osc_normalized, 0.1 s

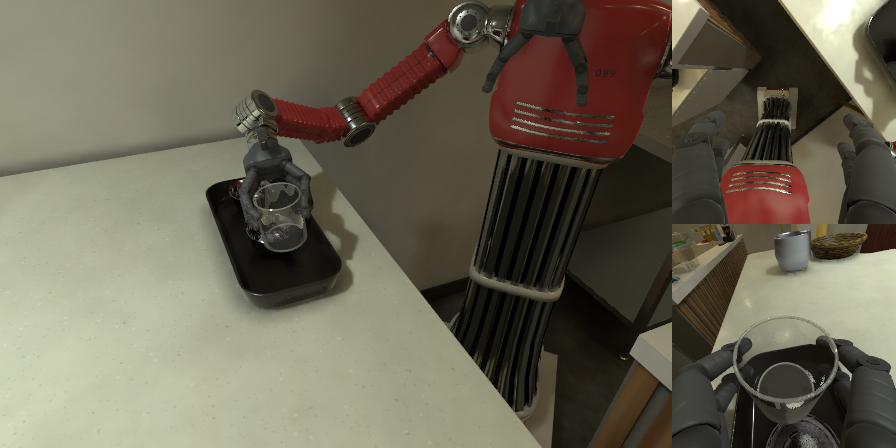R 611 -447 1131, 67 58 -45, 61 -79 -11, 70, tips 19 -43 146, 18 44 146, -18 48 146, -18 -45 146. L 393 -71 1350, 0 0 -100, 0 -100 0, 126, tips 18 74 147, 18 -74 147, -18 -74 147, -18 74 147. Camera 1278 -66 1652, -75 -31 -58, -38 92 1

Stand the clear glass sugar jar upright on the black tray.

[0.036, 0.027, -0.105, -0.022, -0.047, 0.038, 0.12, 0.000, 0.000, 0.000, 0.000, 0.000, 0.000, 0.000, 0.000, 0.000, 0.000, 0.000, 0.000, 0.000, 0.000, 0.000, 0.000, 0.000, 0.000, -1.00, 0.000, 0.000, 0.000, 0.000, 0.000, 0.000, 0.000, 0.000, 0.000, 0.000, 0.000, 0.000]
